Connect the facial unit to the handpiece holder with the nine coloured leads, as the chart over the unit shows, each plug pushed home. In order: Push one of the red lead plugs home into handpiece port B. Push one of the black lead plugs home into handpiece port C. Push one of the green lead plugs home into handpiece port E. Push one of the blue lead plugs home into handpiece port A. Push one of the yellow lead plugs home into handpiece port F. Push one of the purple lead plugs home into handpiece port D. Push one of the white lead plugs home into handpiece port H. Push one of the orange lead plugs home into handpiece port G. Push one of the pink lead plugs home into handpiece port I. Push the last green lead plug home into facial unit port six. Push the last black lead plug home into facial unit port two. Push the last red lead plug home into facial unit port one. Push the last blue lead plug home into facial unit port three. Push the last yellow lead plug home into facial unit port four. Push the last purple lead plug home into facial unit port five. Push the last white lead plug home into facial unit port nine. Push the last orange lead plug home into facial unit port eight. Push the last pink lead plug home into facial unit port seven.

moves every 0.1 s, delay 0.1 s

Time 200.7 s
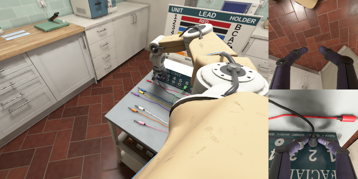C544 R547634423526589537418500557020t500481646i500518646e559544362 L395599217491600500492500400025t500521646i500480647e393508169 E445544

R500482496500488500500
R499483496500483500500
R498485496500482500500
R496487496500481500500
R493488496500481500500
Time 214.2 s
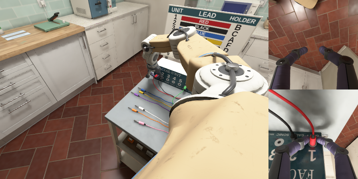C544 R538635429526589537419500558015t500484645i500515646e547546364 L395600217491600500492500400025t500521646i500480647e393508169 E445544

R499480495500490500500t500496501i500504501
R498483493500485499500
R497485491500483500500
R495487489500483500500i500501500
R494489488500483500500
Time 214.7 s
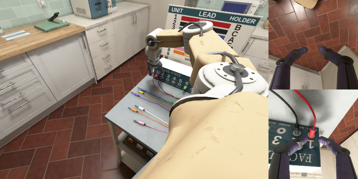C544 R536626427517589542407500537024t500479646i500520647e560541361 L395600217491600500492500400025t500521646i500480647e393508169 E445544

R493492487500482500500
R492494486500482501500
R492495486500483500500
R493496487500483500500
R493497487500483500500
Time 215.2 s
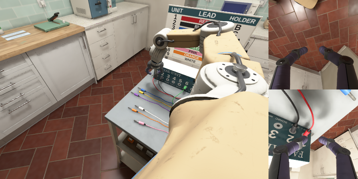C544 R531623420503589546400501504024t500479646i500520647e571540357 L395600218491600500492500400025t500521646i500480647e393508169 E445544

R492498486500483500500
R492499486499483501500
R492500486499482501500
R492500487500482500500
R492501487500483500500
